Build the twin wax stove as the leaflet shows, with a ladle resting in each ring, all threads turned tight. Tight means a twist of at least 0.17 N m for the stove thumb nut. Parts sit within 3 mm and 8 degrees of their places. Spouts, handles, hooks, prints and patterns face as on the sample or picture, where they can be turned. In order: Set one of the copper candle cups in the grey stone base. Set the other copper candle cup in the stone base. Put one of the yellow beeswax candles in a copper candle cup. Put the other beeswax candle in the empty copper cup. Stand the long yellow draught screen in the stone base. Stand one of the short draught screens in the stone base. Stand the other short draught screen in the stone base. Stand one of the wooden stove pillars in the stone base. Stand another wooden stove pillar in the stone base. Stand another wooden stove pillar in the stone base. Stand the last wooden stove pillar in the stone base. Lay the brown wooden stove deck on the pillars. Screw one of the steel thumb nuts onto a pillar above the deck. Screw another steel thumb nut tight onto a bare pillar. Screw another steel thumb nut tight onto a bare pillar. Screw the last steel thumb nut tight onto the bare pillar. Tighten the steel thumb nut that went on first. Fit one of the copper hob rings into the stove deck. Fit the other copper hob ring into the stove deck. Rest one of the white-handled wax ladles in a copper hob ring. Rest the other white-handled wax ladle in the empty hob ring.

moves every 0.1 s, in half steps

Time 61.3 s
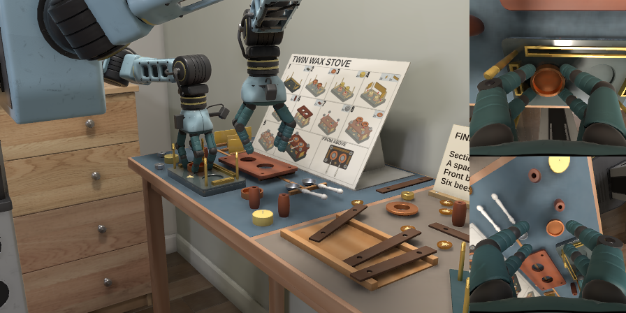C515 R513555482500600500401500487046t519469631i519531631m481531631r481469631e517472411 L476578527500600500554500416031t519523630i519476630m481476630r481523630e419524578

hold
Li500497500m500497500
Lt500502500r500502500
Li500499500m500498500r500502500
hold
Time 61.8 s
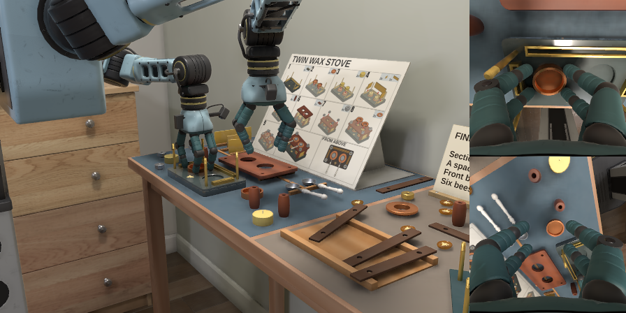C515 R513555482500600500401500487046t519469631i519531631m481531631r481469631e517472411 L476578527500600500554500416039t519528630i519473630m481473630r481527630e419524578

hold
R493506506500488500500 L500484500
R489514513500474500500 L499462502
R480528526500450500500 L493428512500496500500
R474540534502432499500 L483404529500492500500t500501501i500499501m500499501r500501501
